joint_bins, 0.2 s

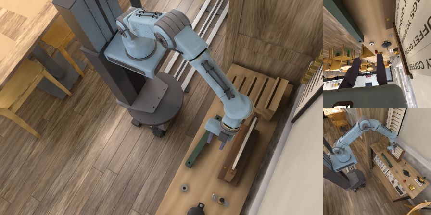R joints 22 47 3 77 -61 63 83, 626 -320 1024, -4 -54 -84, 100 -7 0, 39. Torso joints 579. Base. Camera 681 -572 2021, -30 27 -91, 87 47 -15

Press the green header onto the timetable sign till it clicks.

127 131 124 148 122 109 155 152 128 128 128 128
